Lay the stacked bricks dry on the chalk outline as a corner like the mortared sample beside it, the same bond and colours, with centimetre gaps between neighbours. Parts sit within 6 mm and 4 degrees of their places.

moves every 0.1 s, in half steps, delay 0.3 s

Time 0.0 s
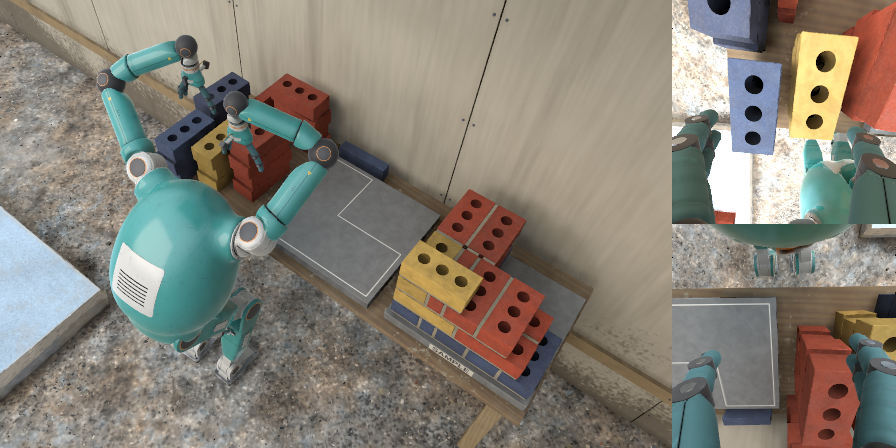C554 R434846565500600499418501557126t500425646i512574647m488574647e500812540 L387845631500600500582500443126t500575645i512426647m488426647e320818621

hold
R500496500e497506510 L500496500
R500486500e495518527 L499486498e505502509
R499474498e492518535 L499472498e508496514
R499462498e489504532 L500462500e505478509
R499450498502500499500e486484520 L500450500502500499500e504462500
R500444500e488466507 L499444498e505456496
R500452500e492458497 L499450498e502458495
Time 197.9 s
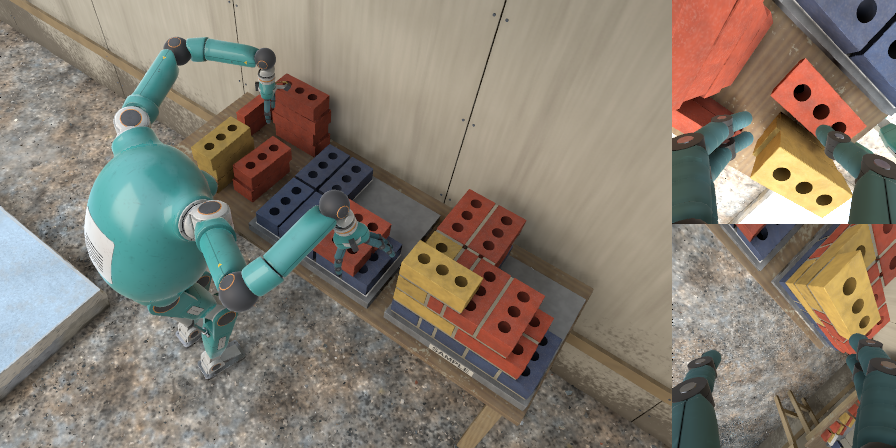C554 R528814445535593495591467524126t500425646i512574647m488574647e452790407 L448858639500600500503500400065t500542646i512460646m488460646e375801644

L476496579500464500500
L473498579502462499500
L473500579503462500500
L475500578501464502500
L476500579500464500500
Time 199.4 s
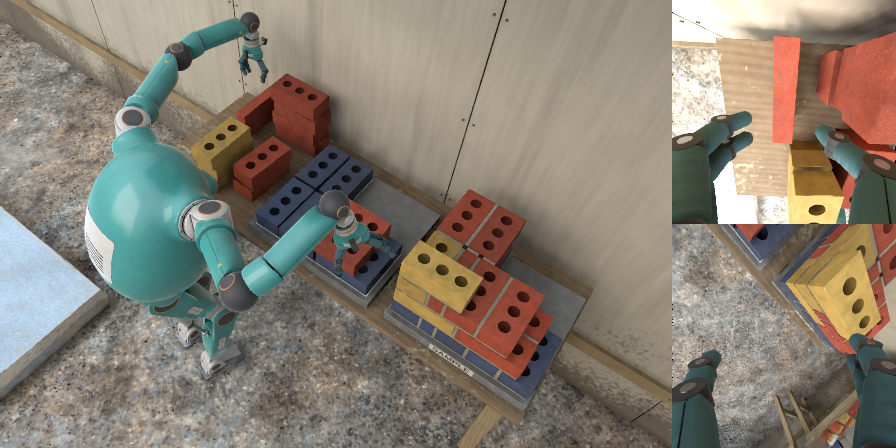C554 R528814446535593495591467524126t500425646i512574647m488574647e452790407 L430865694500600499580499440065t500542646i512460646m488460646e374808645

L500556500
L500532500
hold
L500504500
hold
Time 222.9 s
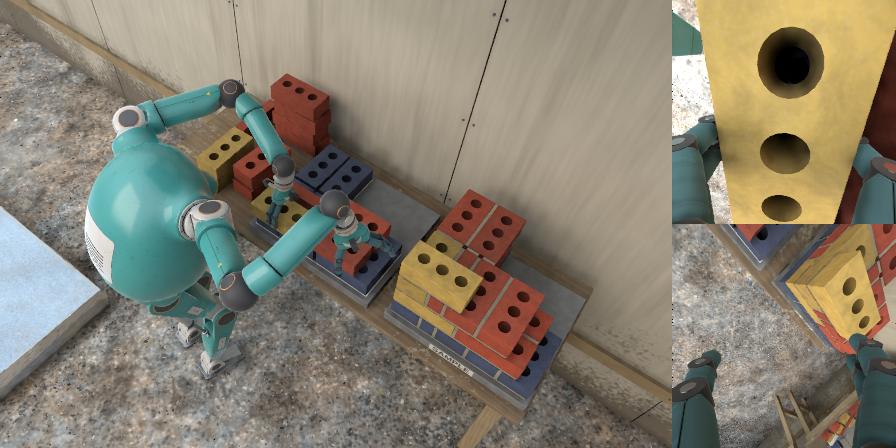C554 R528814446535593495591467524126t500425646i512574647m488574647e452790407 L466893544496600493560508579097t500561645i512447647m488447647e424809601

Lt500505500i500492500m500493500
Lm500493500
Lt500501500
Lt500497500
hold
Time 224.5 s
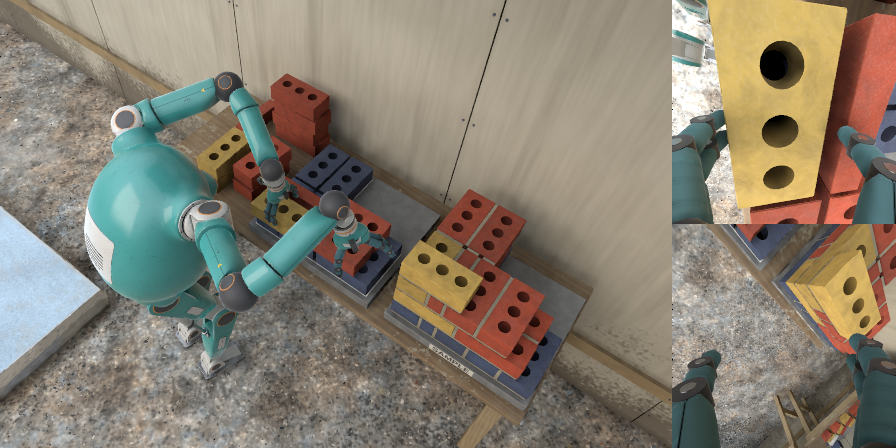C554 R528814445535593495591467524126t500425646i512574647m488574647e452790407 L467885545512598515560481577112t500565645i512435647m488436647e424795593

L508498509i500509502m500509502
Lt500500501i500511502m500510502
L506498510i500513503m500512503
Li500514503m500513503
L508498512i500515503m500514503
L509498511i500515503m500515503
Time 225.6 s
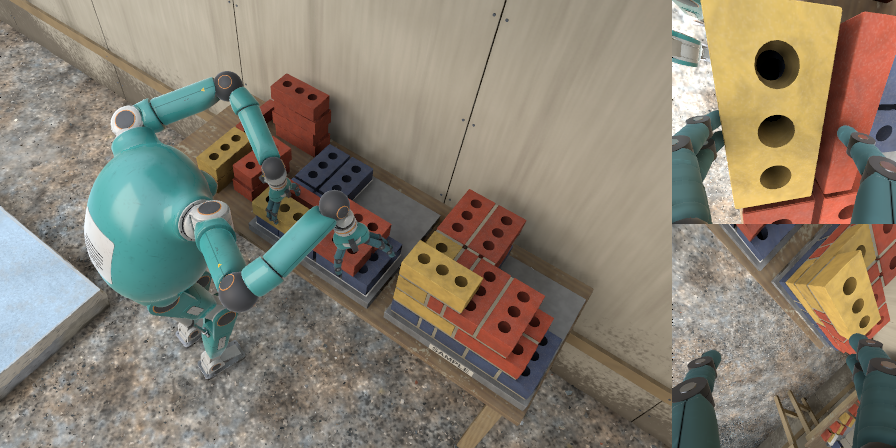C554 R528814445535593495591467524126t500425646i512574647m488574647e452790407 L468885547512598515560481577113t500565646i512434646m488435646e424795594

L504498505
L495496494
L491494489i500510501
Li500506501m500505501
L499498498i500502500m500501500
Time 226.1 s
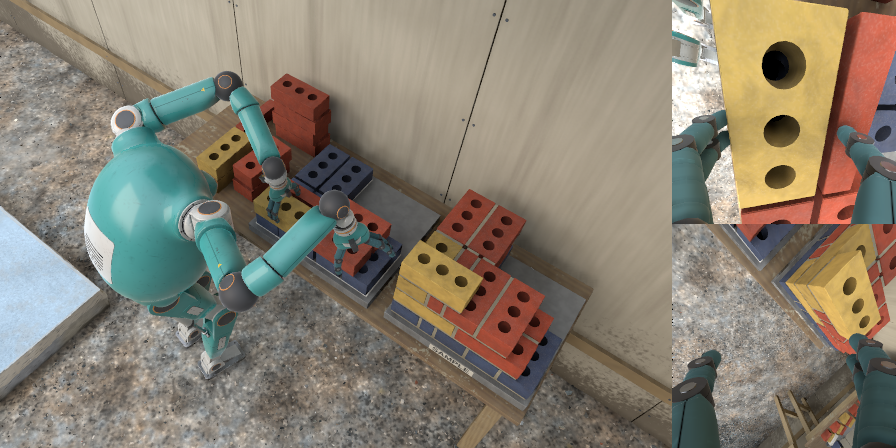C554 R528814445535593495591467524126t500425646i512574647m488574647e452790407 L468885547512598515560481578107t500565646i512441647m488441647e424796594

Li500499500m500498500
Li500498500m500497500
Li500496500m500493500
Li500494499m500493499
L502502499i500493499m500494499
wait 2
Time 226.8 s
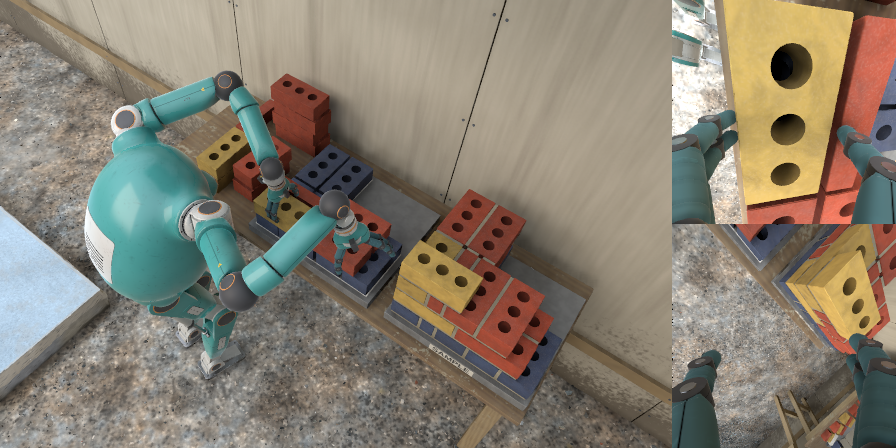C554 R528814446535593495591467524126t500425646i512574647m488574647e452790407 L467884546512598515560480578104t500565646i512444648m488443648e424795594

hold
hold
L500488500t500504500i500496500m500496500
L500476500497500503500t500505500i500494500m500495500
L501466502491500508500
L501464502486500512500
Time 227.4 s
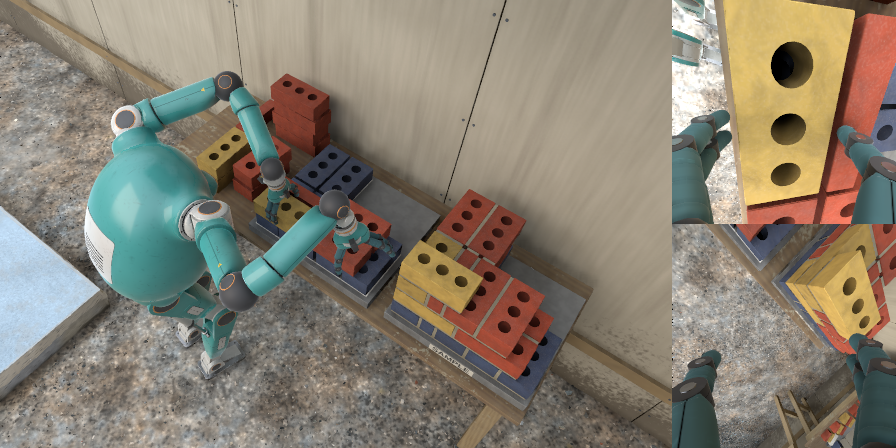C554 R528814446535593495591467524126t500425646i512574647m488574647e452790407 L468884546512598515560481578110t500565646i512437647m488437647e424795593

L501476502484500512500m500499500
L501490502484500512500
L501498502488500510500
L501500502494500505500
hold
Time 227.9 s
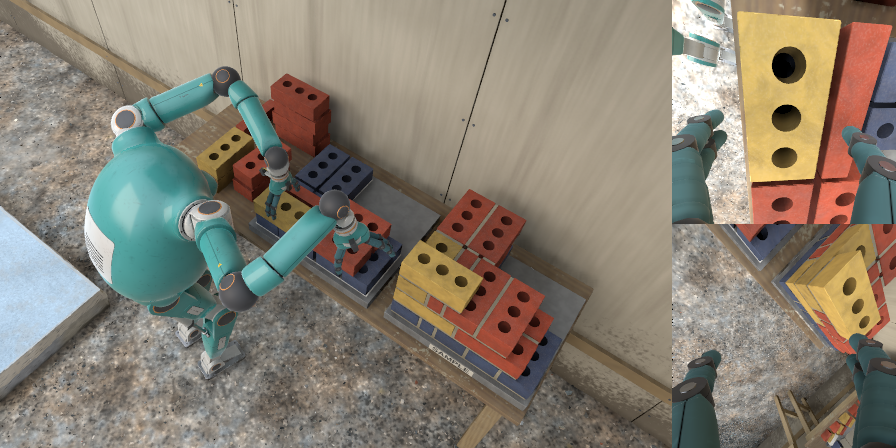C554 R528814446535593495591467524126t500425646i512574647m488574647e452790407 L468877546505600506561492579121t500570646i512431647m488432647e422794598

hold
B500500499
B503495491
B508487477
B513479462
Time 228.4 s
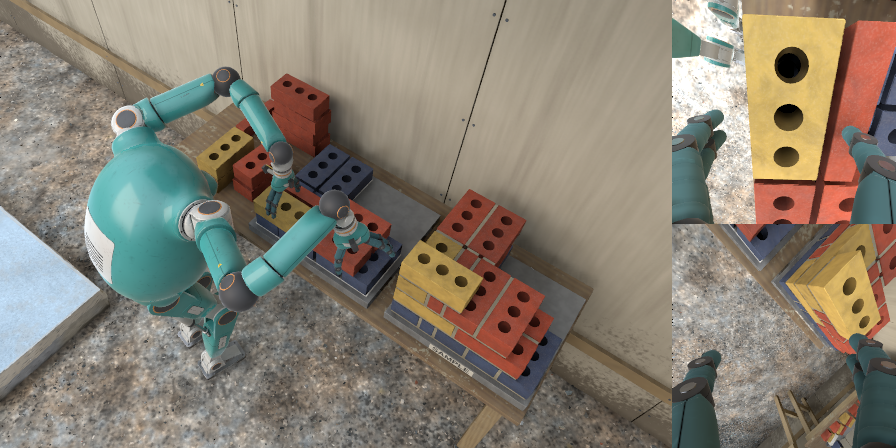C554 R528814445535593495591467524126t500425646i512574647m488574647e452790407 L468876546501600500561499579121t500570646i512431647m488431647e422796600

B517473452
B518470447
B518471448
B515475456
B511482468
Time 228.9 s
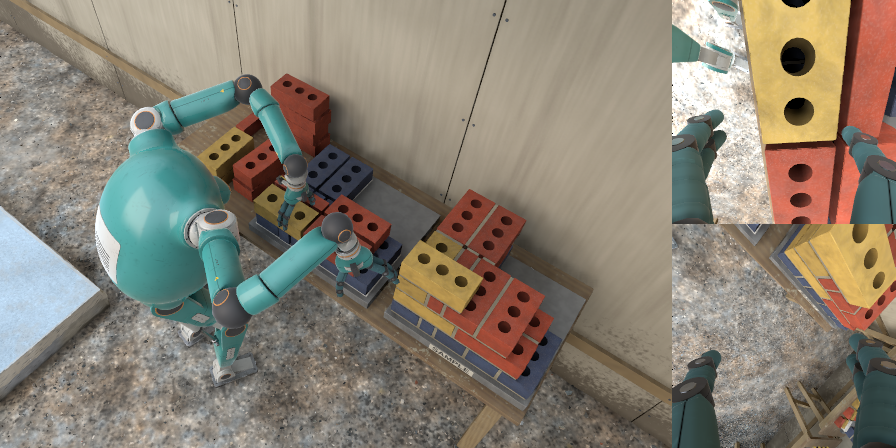C554 R529814423535593491593467512126t500425646i512574647m488574647e450790396 L482876530501600500571499571121t500570646i512431647m488431647e439796592

B505491483
hold
hold
hold
hold
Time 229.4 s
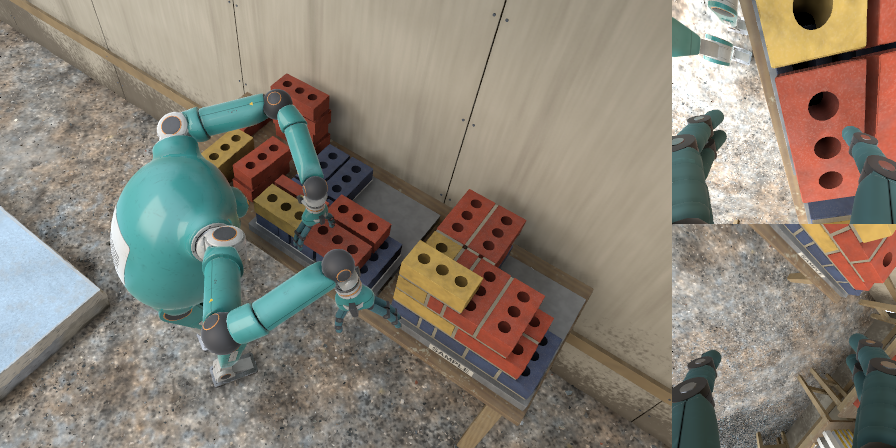C554 R528814399533594487594467500126t500425646i512574647m488574647e445790382 L494877512501600500579499561121t500570646i512431647m488431647e463796576

hold
hold
hold
L499500509
L498500520
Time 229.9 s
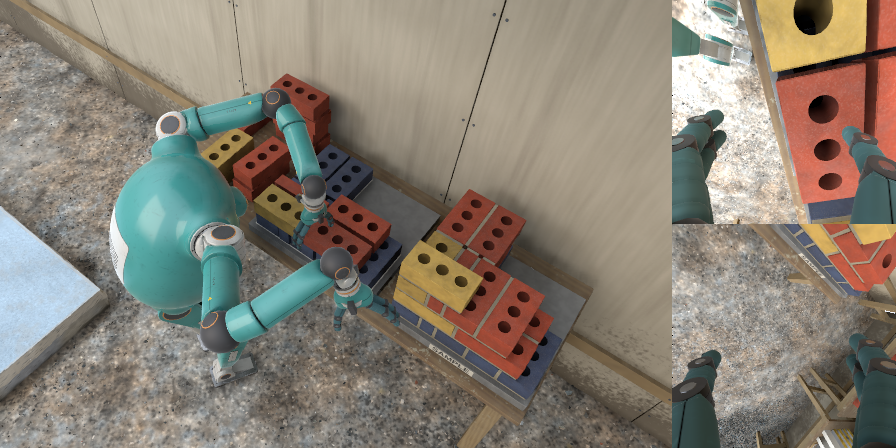C554 R528814400533593487594467501126t500425646i512574647m488574647e445790382 L494876512501600500579499562121t500570646i512431647m488431647e462796577

L494498547499498502500
L492494575498496503500
L490492595498494503500
L488488604498494503500
L488484604497496505500
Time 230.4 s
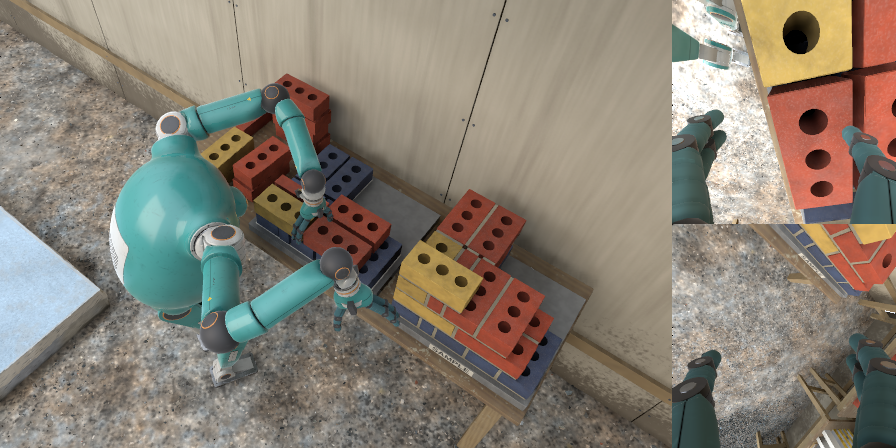C554 R528814400533593487594467501126t500425646i512574647m488574647e445790382 L493876520500600499578500562121t500570646i512431647m488431647e461796582

L488480604497496505500
L490476602498494506500
L488472604499494504500
L488470601499496502500
L489468600499496502500e436482557
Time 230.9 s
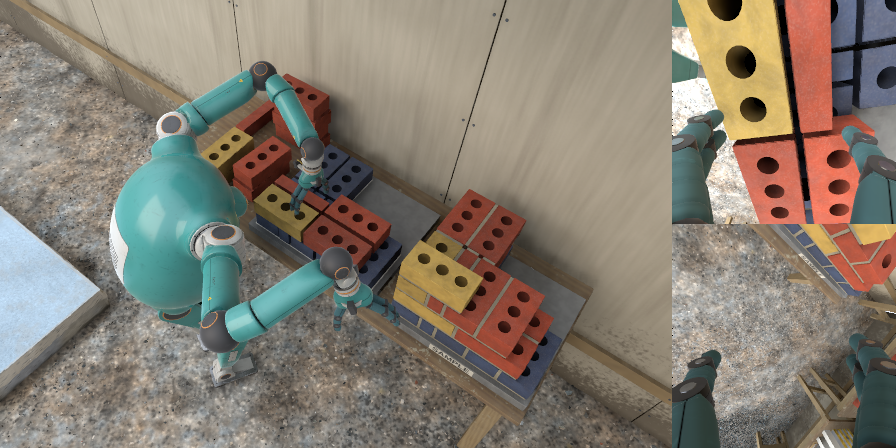C554 R528814401533593487594467501126t500425646i512574647m488574647e445790382 L489872548497600496575505566121t500570646i512431647m488431647e450794606

L490466602502494501500
L490466602502494501500
L489468600500496500500
L488470601500496500500
L488472604502496501500
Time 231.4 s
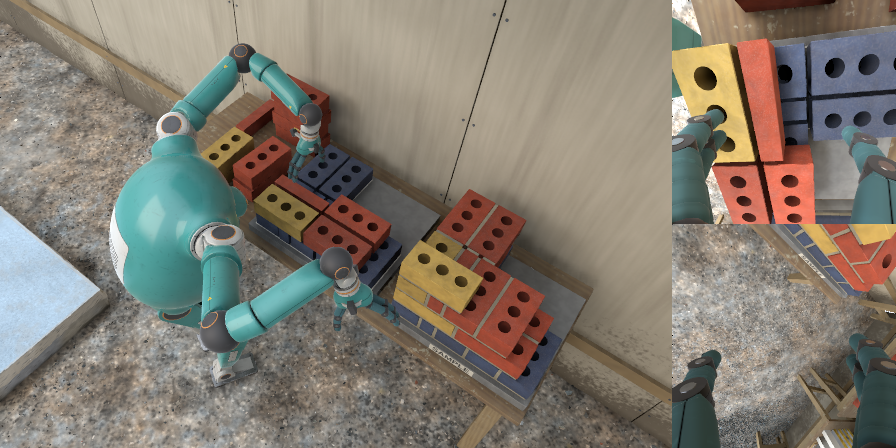C554 R528814401533593487594467501126t500425646i512574647m488574647e445790382 L486863576496600495571506570121t500570646i512431647m488431647e433791623

L490476602502494501500
L488480604500494500500
L487484606500496500500e456502518
L488488604503496500500e464500514
L488492604503494500500e470502511
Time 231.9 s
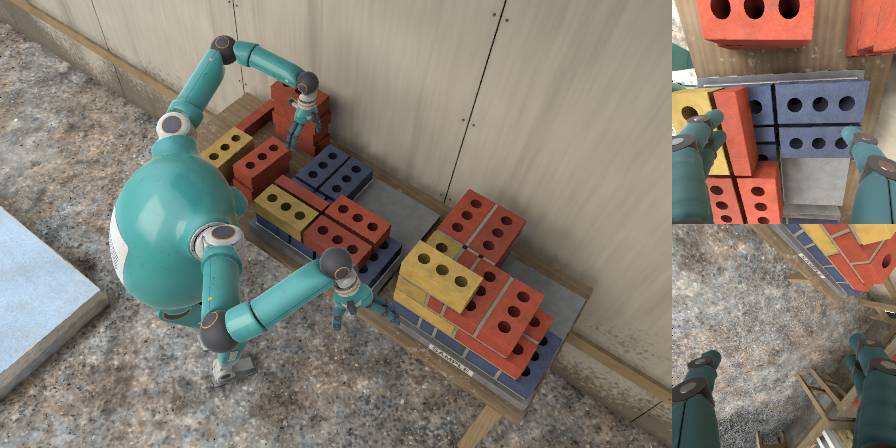C554 R528814400533593487594467501126t500425646i512574647m488574647e445790382 L483856604496600495568507573121t500570646i512431647m488431647e417791633

L488496604502494501500
L489498607500494500500
L488500604501496498500
L487500606503496500500
L488500604502494501500
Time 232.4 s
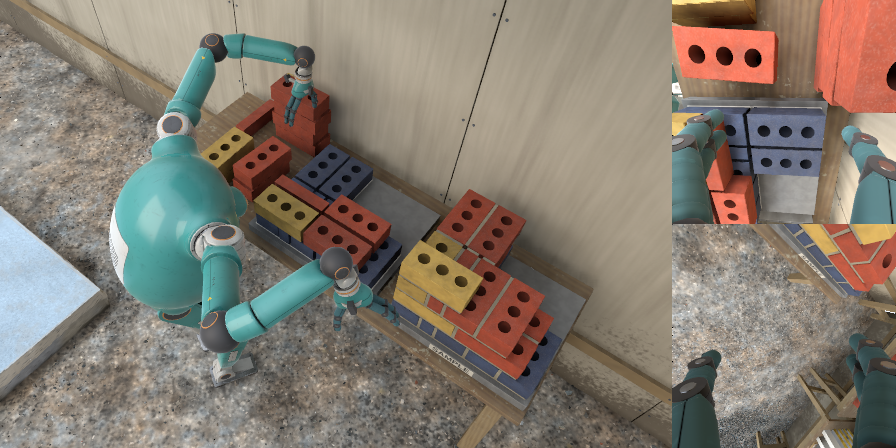C554 R528814401533593487594467501126t500425646i512574647m488574647e445790382 L479853633496600494565507576121t500570646i512431647m488431647e408792637

L490500602502494501500
L490500598
L490500584503496500500
L493500556
L497500529
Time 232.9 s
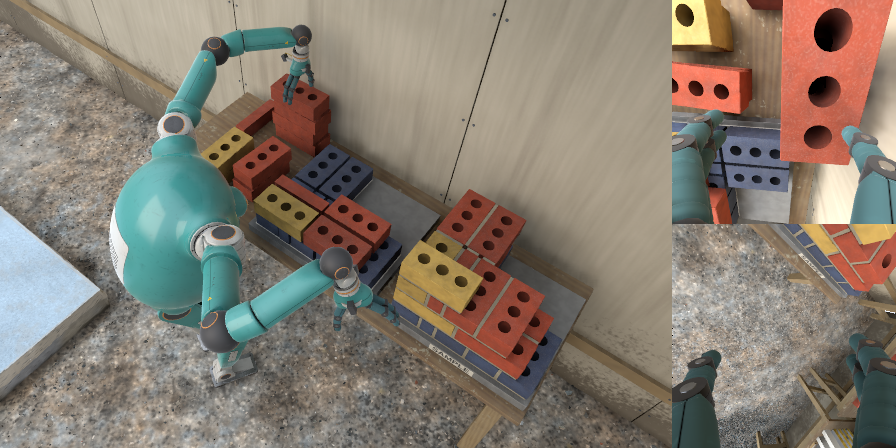C554 R528814401533593487594467501126t500425646i512574647m488574647e445790382 L476853662496600494561507579121t500570646i512431647m488431647e408796638

L499498512
hold
L500500500
hold
L500502500
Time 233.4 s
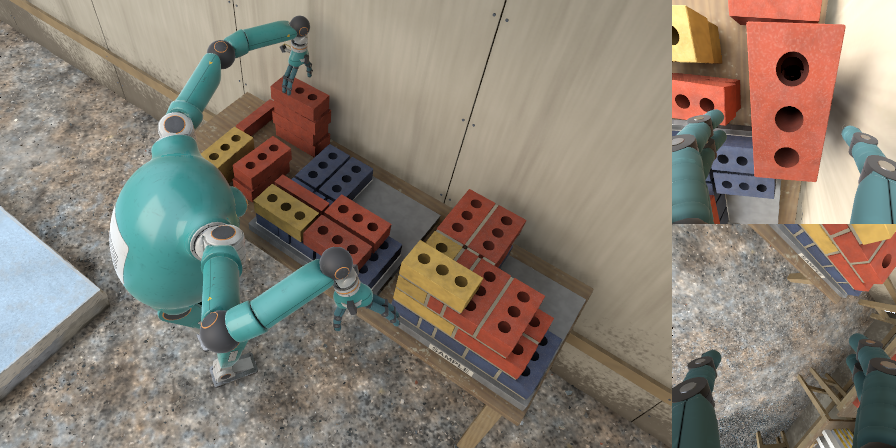C554 R528814401533593487594467501126t500425646i512574647m488574647e445790382 L474853672496600495560506580121t500570646i512431647m488431647e413798637

L502508497
L505520496
L504538498
L500554500498500499500e501514506
L499562502
L500560500
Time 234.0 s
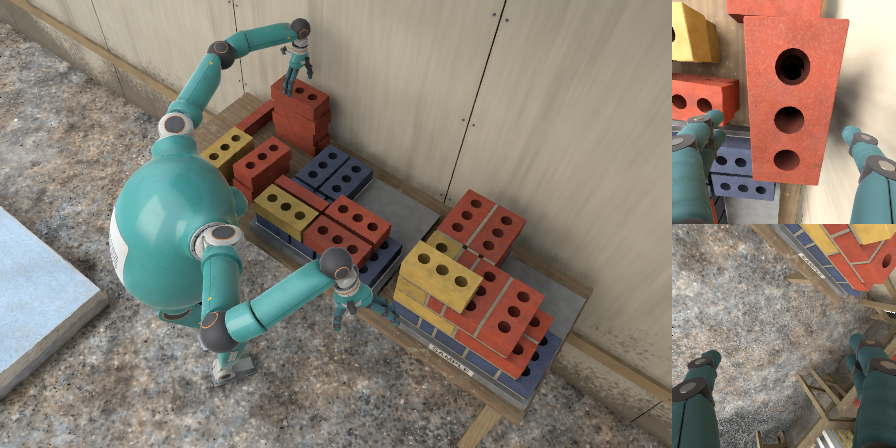C554 R528814400533593487594467501126t500425646i512574647m488574647e445790382 L475856672496600495560506580121t500570646i512431647m488431647e413799637

L498544499
L500526500
hold
L500504500
hold
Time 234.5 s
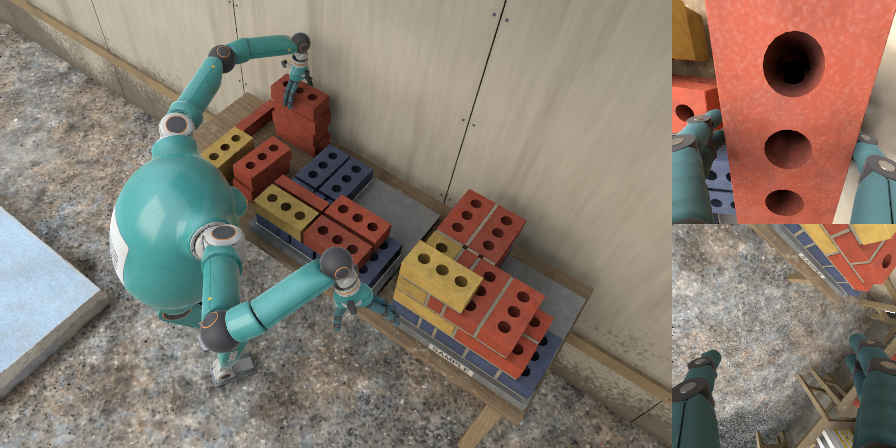C554 R528814401533593487594467501126t500425646i512574647m488574647e445790382 L475870672497600494560507580121t500570646i512431647m488431647e413804638

hold
Lt500495500i500504500m500505500
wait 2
Lt500497500i500504500m500504500
Lm500504500
Lt500498500i500504500m500504500
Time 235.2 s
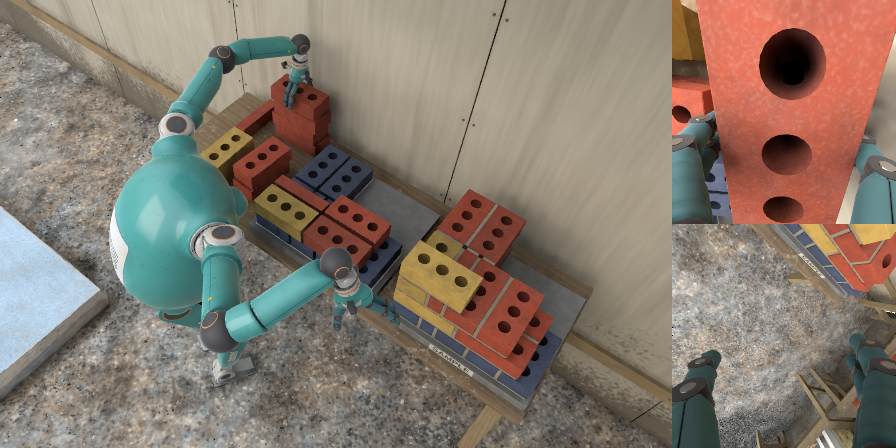C554 R528814401533593487594467501126t500425646i512574647m488574647e445790382 L475871672497600494560507580112t500565646i512435647m488437647e413805639

Lt500503500i500503500m500504500
Li500503500m500504500
Li500503500m500504500
Li500504500m500504500
Lm500504500
Li500504500m500504500
Li500504500m500504500
Lm500499500
Li500504500m500499500
L500500500t500498500i500499500m500501500
Lt500482501i500509500m500511500
Lt500468501i500520500m500522500
Lt500460498i500530498m500530498
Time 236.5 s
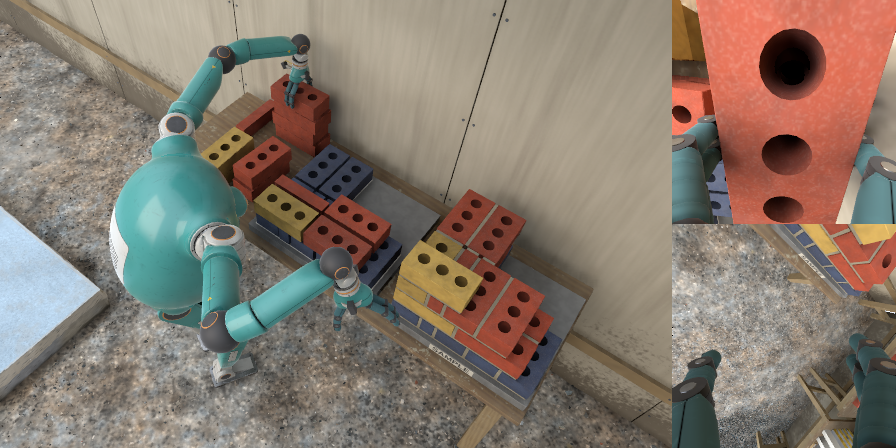C554 R528814401533593487594467501126t500425646i512574647m488574647e445790382 L475871672497600494560507580105t500567646i512446647m488445647e413805639

Li500530498m500530498
L498496499t500461497i500532497m500533497
L498492499t500462497
L500486497
L500482497
L500480500
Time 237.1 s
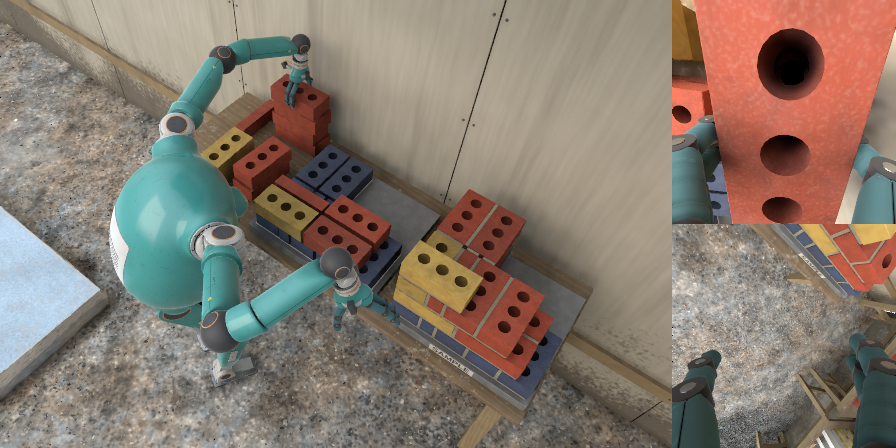C554 R528814401533593487594467501126t500425646i512574647m488574647e445790382 L475871672496600494560507580096t500560646i512447647m488447647e413805639

L500476500
L501472498t500460497i500530497m500531497
L502468497
L503470492
L504456488
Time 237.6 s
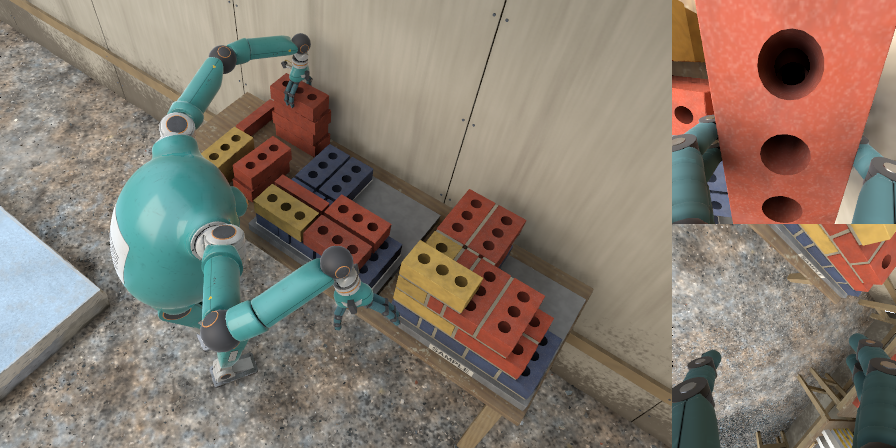C554 R528813401533593487594467501126t500425646i512574647m488574647e445790382 L475871672496600494560507580096t500561645i512447647m488447647e413805639

L508456467
L513462439
L519474413
L524478402
L526482396
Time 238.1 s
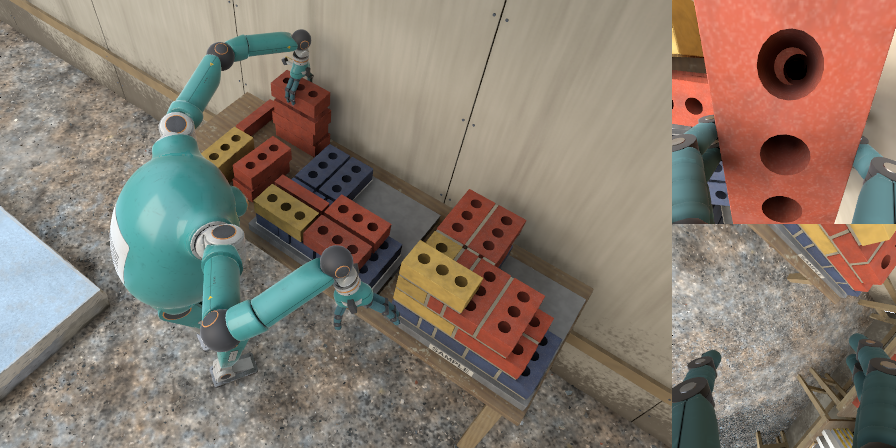C554 R528813401533593487594467501126t500425646i512574647m488574647e445790382 L476865668496600494560507580096t500560645i512447647m488447647e411801638

L524484395e510482492
L523484397e517482490
L523486394e522488489
L524486395498502499500e529490486
L524486395e537488482
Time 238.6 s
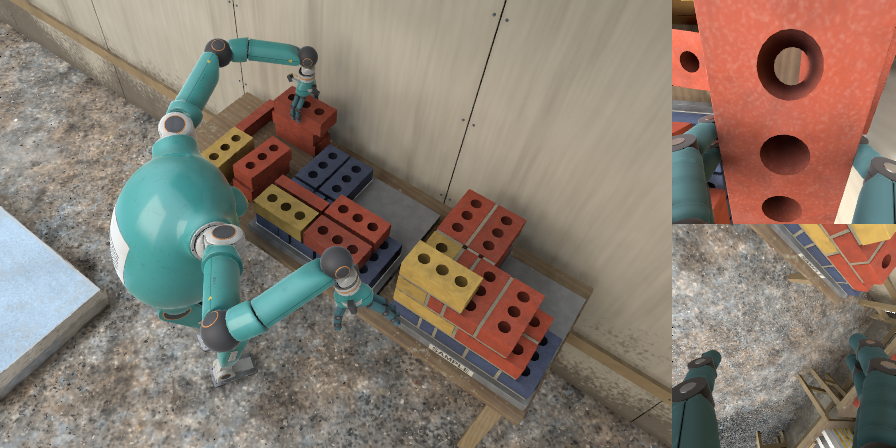C554 R528814401533593487594467501126t500425646i512574647m488574647e445790382 L483863641496600495560506580096t500560645i512447647m488447647e411797638

L525488398e539486479
L522494398e543490476
L523500401e547496474
L523512401e552502471
L521522407e553508469
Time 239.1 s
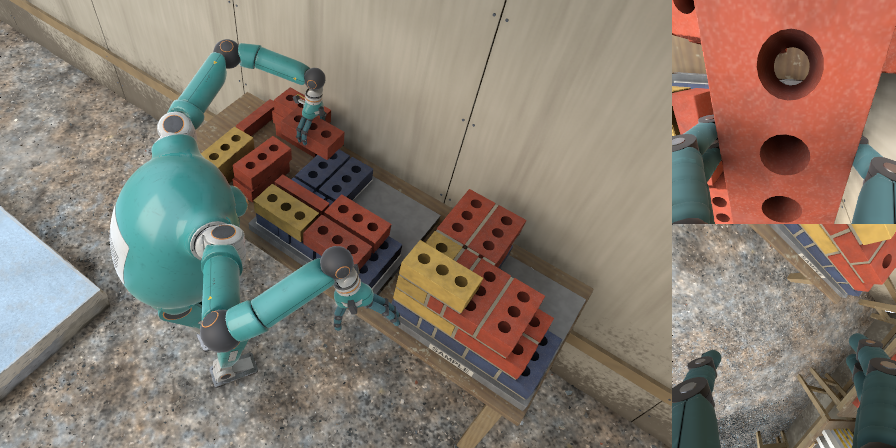C554 R528814401533593487594467501126t500425646i512574647m488574647e445790382 L490864613496600495560507580096t500560645i512447647m488447647e419795634

L519524413e553508466
L514518431500502500500e542506471
L509502460e523498482
L503492482e509496491
Le501498498
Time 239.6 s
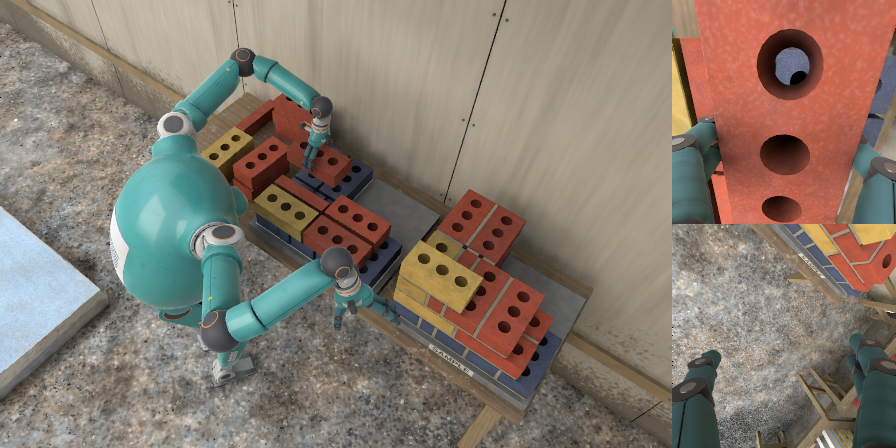C554 R528814401533593487594467501126t500425646i512574647m488574647e445790382 L496872588496600494560507579096t500560645i512447647m488447647e433797626

hold
hold
hold
hold
L498484499
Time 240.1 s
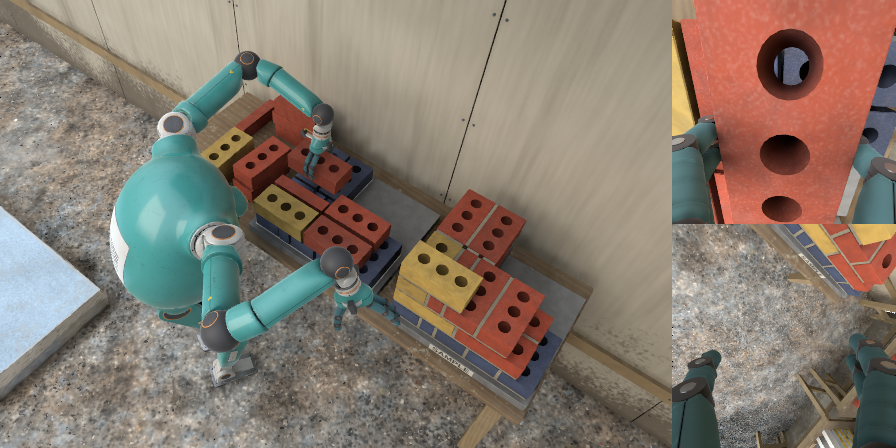C554 R528814401533593487594467501126t500425646i512574647m488574647e445790382 L496874584496600495561507579096t500560645i512447647m488447647e436798623

L498482499
hold
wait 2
L497494498500500497500
L497504498
L497520498e506510499
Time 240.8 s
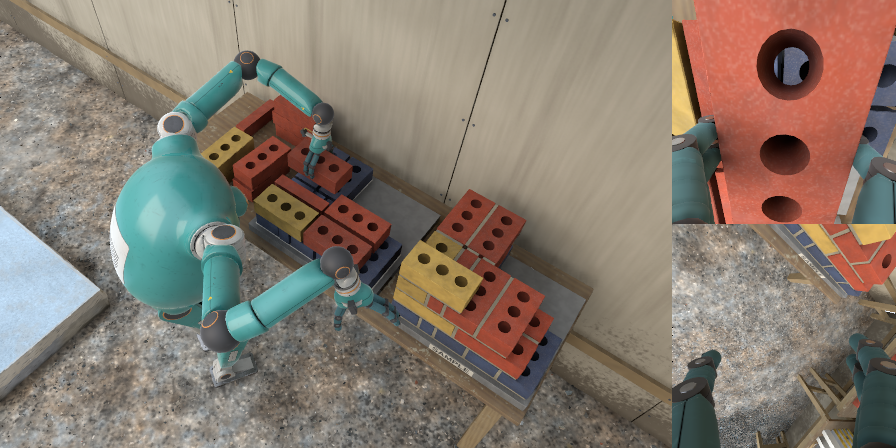C554 R528814401533593487594467501126t500425646i512574647m488574647e445790382 L496873584496600494561507579096t500560645i512447647m488447647e436798624

L498530499500500500500e509514497
L498536499e508518499
L498534499e509518497
L498534499e506518499
L498532499e506520499
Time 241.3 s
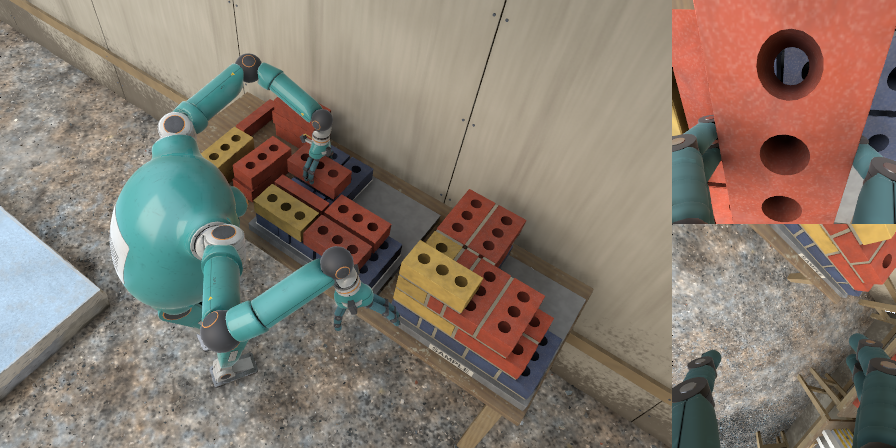C554 R528814401533593487594467501126t500425646i512574647m488574647e445790382 L496882584496600494561507579096t500560645i512447647m488447647e437801624

L500522500e507514497
L500508500e504504498
L498496499e501498498
Le501496498
hold
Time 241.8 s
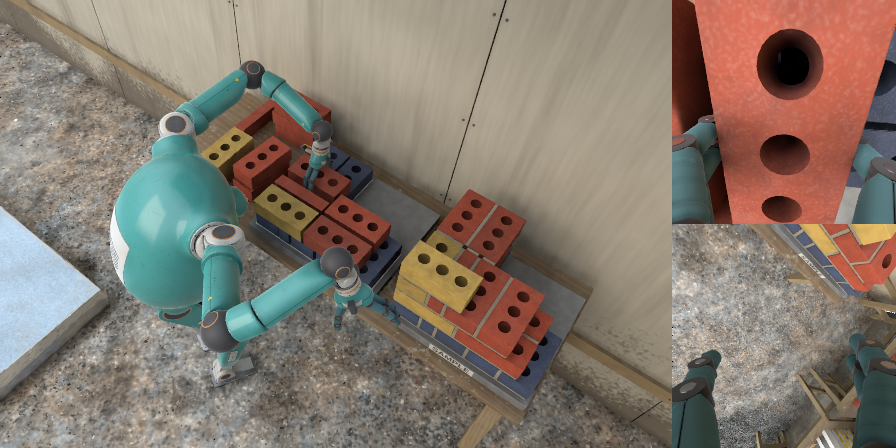C554 R528814401533593487594467501126t500425646i512574647m488574647e445790382 L496893584496600494561507579096t500560645i512447647m488447647e439808624

hold
L497500498t500471500i500523499m500524499
Lt500490501i500508500m500508500
L497500498500500500500t500501500i500499500m500499500
L498500499t500502500i500498500m500498500
Lt500502500i500497500m500496500
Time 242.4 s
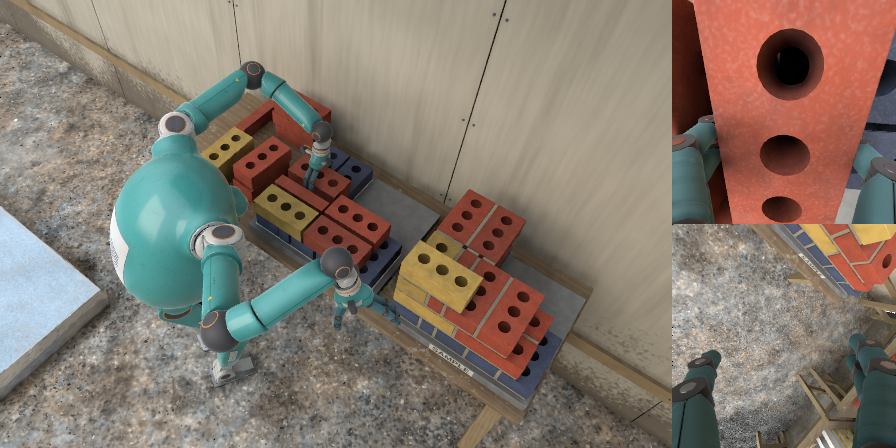C554 R528814401533593487594467501126t500425646i512574647m488574647e445789382 L496894584497600494561507579096t500560645i512447647m488447647e439808623

Lt500503500i500496500m500496500
Lt500504500i500492500m500492500
hold
Lt500499501
hold
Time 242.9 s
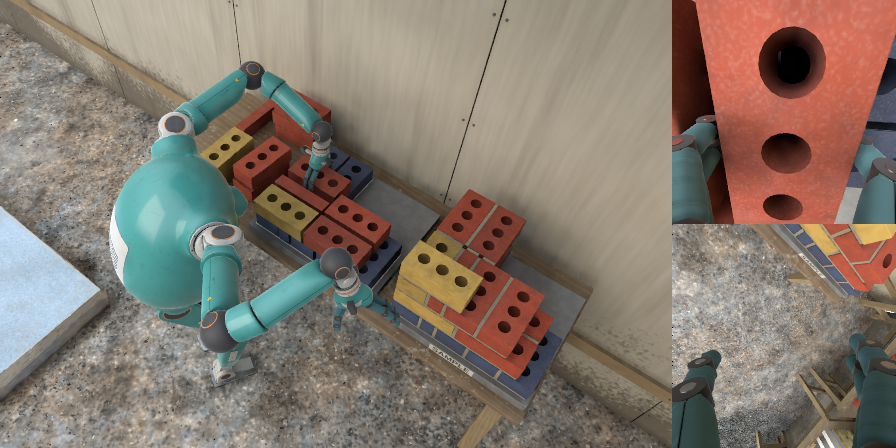C554 R528814401533593487594467501126t500425646i512574647m488574647e445789382 L496893584497600493561507579104t500565645i512444647m488443647e439808623

L500496500
L500482500t500498500
L500466500t500499500
L500460500495500504500
L502464501489500509500
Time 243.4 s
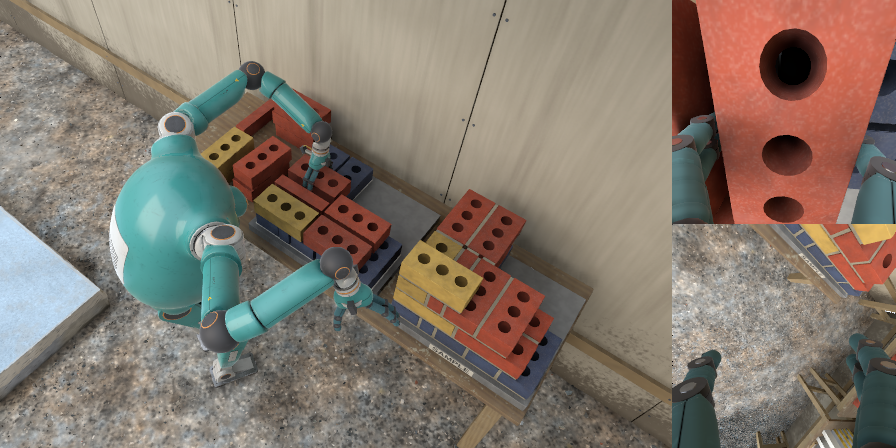C554 R528814401533593487594467501126t500425646i512574647m488574647e445789382 L496893584497600494561507579111t500565646i512437647m488437647e439808623

L498476499488500511500
L494486491489500512500t500499500
L490494486
L489498485t500496501
L489498488t500492502
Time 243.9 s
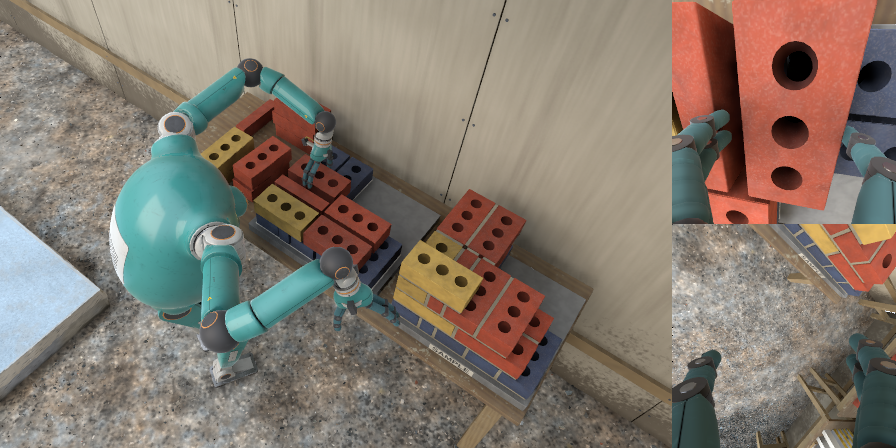C554 R528814401533593487594467501126t500425646i512574647m488574647e445789382 L496885583491599486560517578112t500566645i512437647m488437647e438806624

L492498490t500489503e501492498
Lt500486503e501492498
L494498491t500484504
L492498490t500482504
Lt500481504
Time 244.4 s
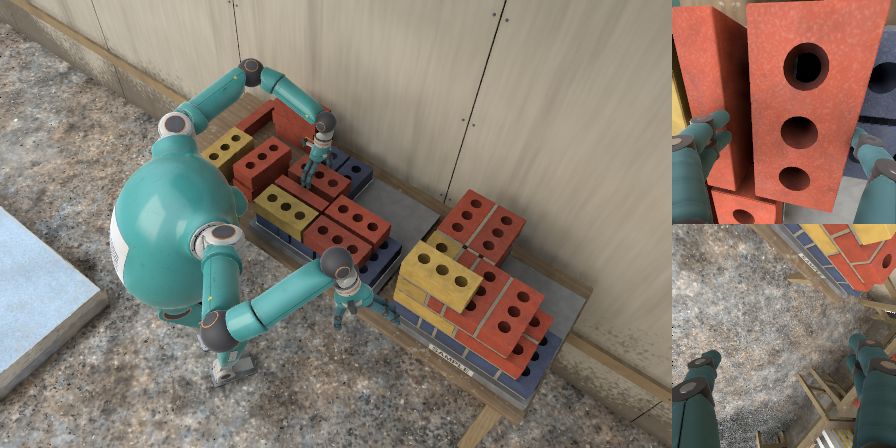C554 R528814401533593487594467501126t500425646i512574647m488574647e445790382 L495885582489598485560519578120t500574643i512437647m488437647e438805624

Lt500480504
L494498491t500479504
Lt500479503
L492498490t500480503
Lt500480503
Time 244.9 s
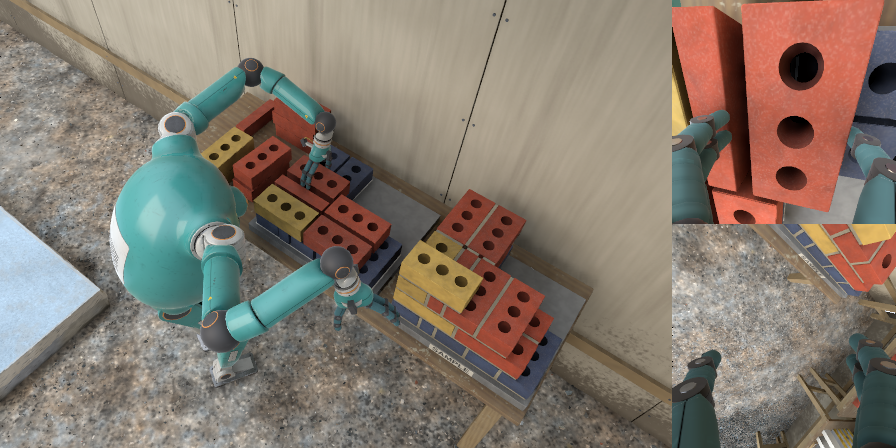C554 R528814401533593487594467501126t500425646i512574647m488574647e445790382 L494884582489598485560519578115t500569644i512437647m488437647e438805624

L494498488t500481502
Lt500482502
hold
L502496501
L509494511t500486502
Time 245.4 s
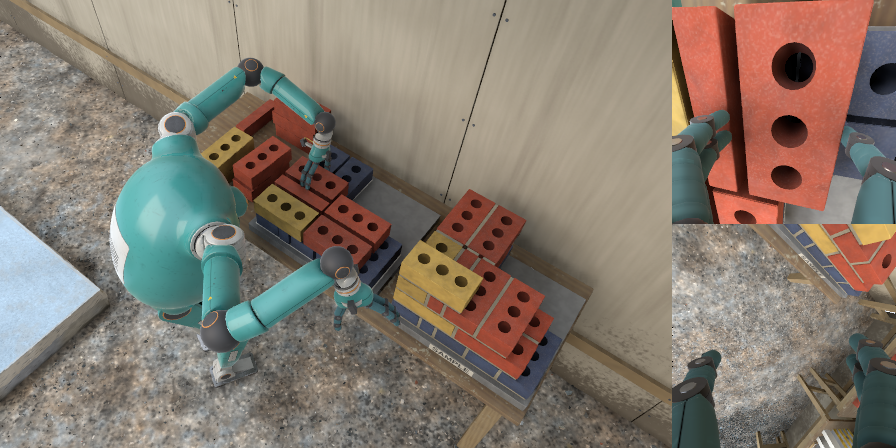C554 R528814401533593487594467501126t500425646i512574647m488574647e445790382 L494885581489598485560519578109t500563646i512437647m488437647e438805624

L509496509t500489501
Lt500495501
Lt500499500
Lt500501500
L501498498t500506500i500497500m500497500
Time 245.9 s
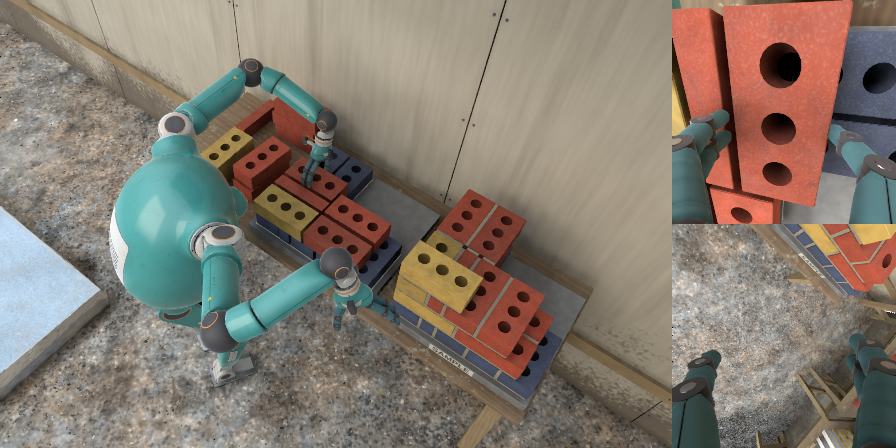C554 R528814401533593487594467501126t500425646i512574647m488574647e445790382 L495884583488598485560519578099t500553647i512437647m488437647e438805624

L500490500t500511500i500495500m500495500
L499476504t500513499m500495500
L495450521t500510498
L490432542501500498500t500506498i500499500
L486436569502500497500
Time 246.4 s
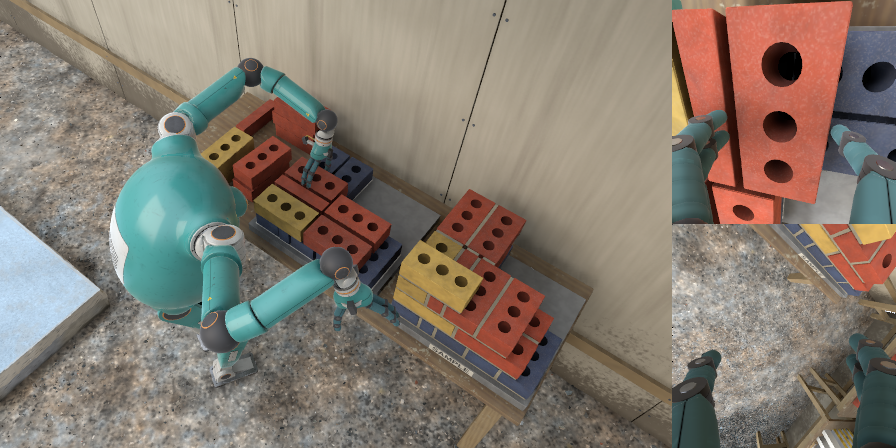C554 R528814400533593487594467501126t500425646i512574647m488574647e445790382 L495882583488598485560519578111t500561647i512433647m488433647e438805623

L481456589505500496500
L478478602508500496500
L477492606509500494500
L477500606509500494500e451494525
L477500606508500496500e454496521
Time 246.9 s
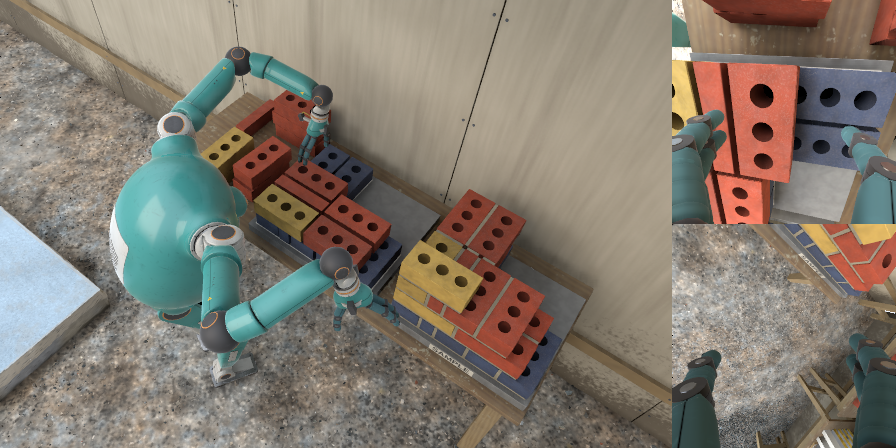C554 R528814401533593487594467501126t500425646i512574647m488574647e445790382 L492868600491599488560515578120t500569645i512432647m488431647e429798629

L479500607505502496500e460502519
L477504606504502498500e467508516
L478498609504500498500e469506513
L478498609e482508509
L477502606
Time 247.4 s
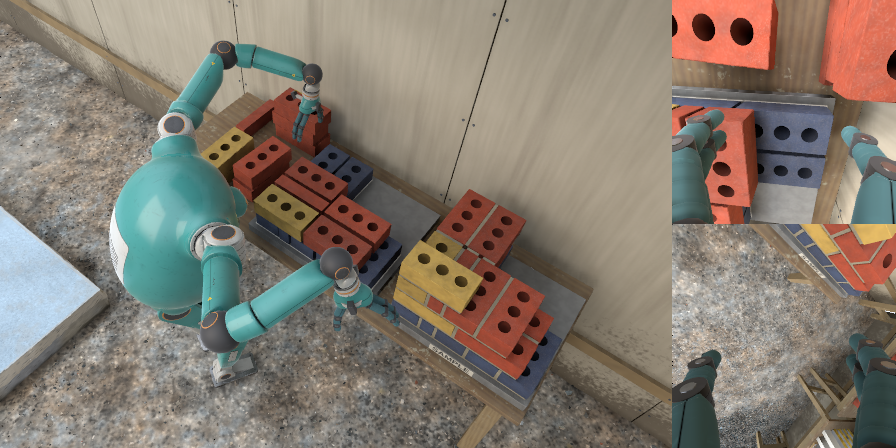C554 R528814401533593487594467501126t500425646i512574647m488574647e445790382 L485868629496600493561508579120t500569645i512432647m488432647e416798636

L480500606
L480502598
L483504588
L488506560503502500500
L495506531
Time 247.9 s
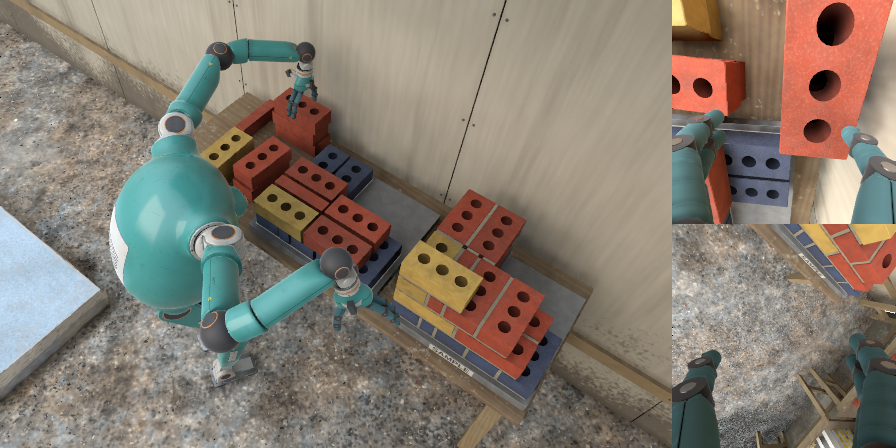C554 R528814401533593487594467501126t500425646i512574647m488574647e445790382 L479868659496600494561507579120t500569645i512432647m488432647e411801638

L499504512
hold
hold
hold
hold
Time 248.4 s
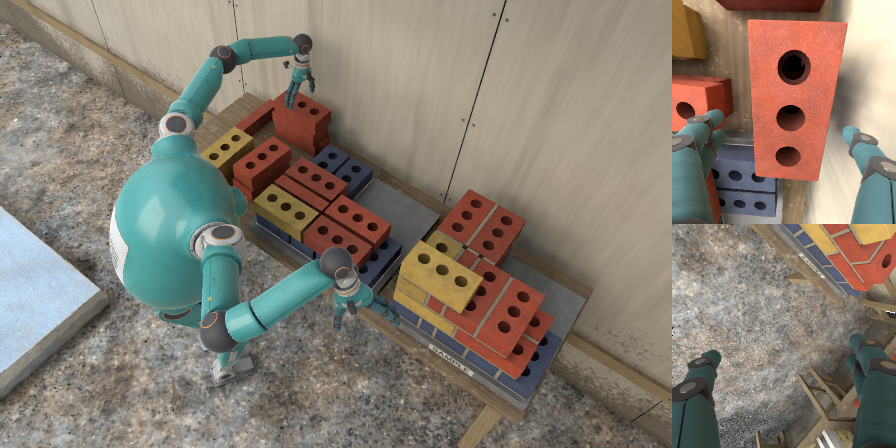C554 R528814401533593487594467501126t500425646i512574647m488574647e445790382 L477869670496600495562506578120t500569645i512432647m488432647e414804638

hold
L502502501
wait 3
L500508500
L502518501497500500500
L503538500
L501554498
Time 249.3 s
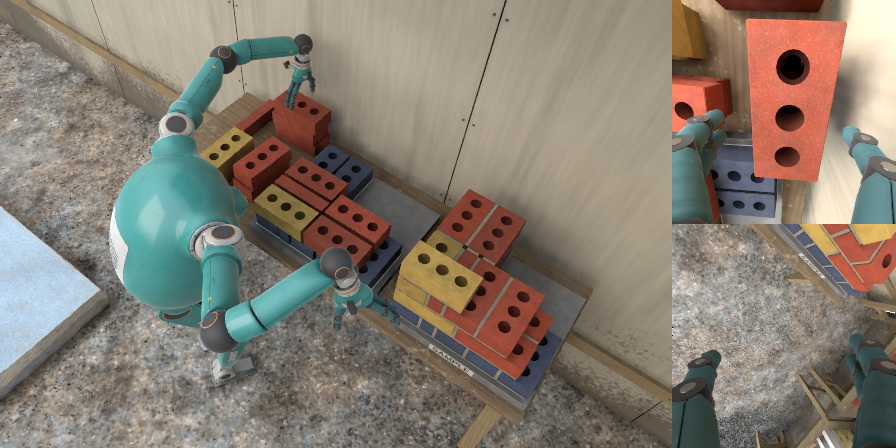C554 R528814401533593487594467501126t500425646i512574647m488574647e445790382 L477870670496600495562506578120t500569645i512432647m488432647e414804638

L498560499
L499558502
L500542500
L501526498
L500512500
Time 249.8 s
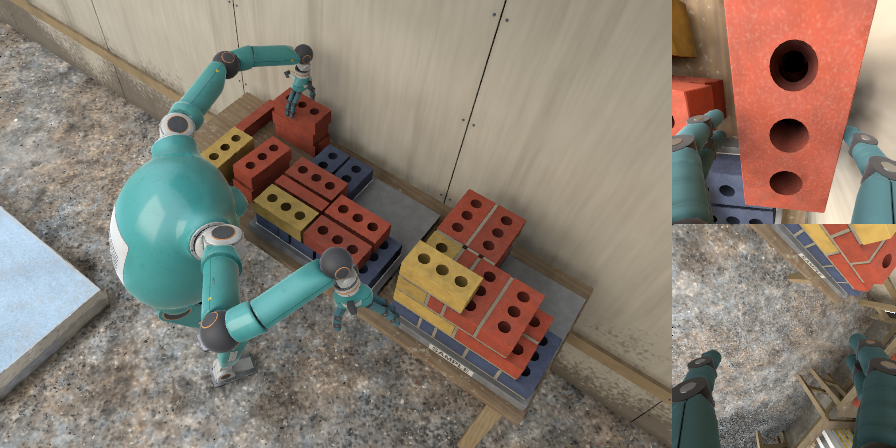C554 R528814401533593487594467501126t500425646i512574647m488574647e445790382 L477882670496600494562507578120t500569645i512432647m488432647e415810638

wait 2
Lt500494500i500504500m500504500
Li500505500m500505500
hold
Lt500501500i500504500m500504500
Lt500503500i500504500m500504500
